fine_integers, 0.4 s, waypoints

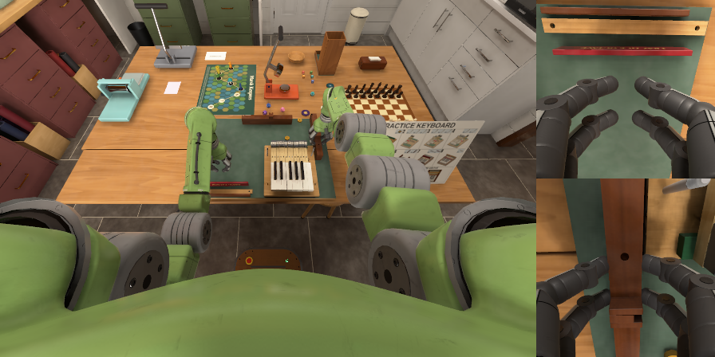R 683 -255 843, 0 0 -100, 0 100 0, 24, tips 18 -20 146, 18 20 146, -18 20 146, -18 -20 146. L 480 198 928, 1 1 -100, 1 100 1, 14, tips 19 15 147, 18 -15 147, -18 -15 146, -18 15 146. Base. Head 0 63. Camera 98 0 1570, 45 0 -89, 0 -100 0
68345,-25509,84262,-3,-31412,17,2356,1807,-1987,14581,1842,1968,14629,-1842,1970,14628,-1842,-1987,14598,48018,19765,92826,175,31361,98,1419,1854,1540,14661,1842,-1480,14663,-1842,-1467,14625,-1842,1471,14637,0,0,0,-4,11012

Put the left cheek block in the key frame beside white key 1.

67636,-24011,95206,1359,-31363,4,889,1811,87,13660,1842,-1303,12963,-1842,-1302,12960,-1842,1216,12995,48002,19768,92839,174,31360,101,1482,1854,1497,14684,1842,-1470,14666,-1842,-1443,14615,-1842,1518,14665,-13,3,1,-1,10983
